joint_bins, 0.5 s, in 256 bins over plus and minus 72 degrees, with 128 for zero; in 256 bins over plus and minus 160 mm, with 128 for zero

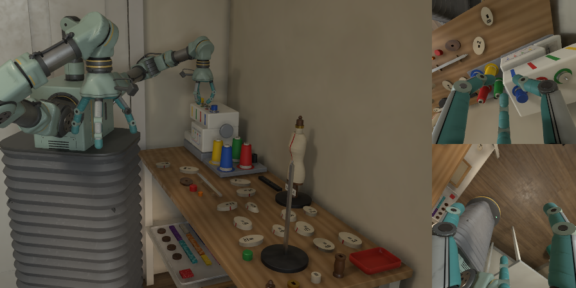R joints 170 74 -129 114 -126 160 -74, 278 -418 398, 0 0 -100, -71 -71 0, 142, tips 0 -82 147, 71 41 147, -71 41 147. L joints 134 80 -111 95 -139 145 84, 372 532 296, -1 1 -100, -60 80 1, 36, tips 0 26 147, 22 -13 147, -22 -13 146. Torso joints 309. Base. Camera 677 -1412 696, -12 95 -29, 99 13 3

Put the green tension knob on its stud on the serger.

128 128 128 128 128 128 128 255 128 128 128 128 128 128 128 128 128 118 115 135 145 150 110 157 64 128 128 128 128 128 128 128 128 128 127 128 128 128
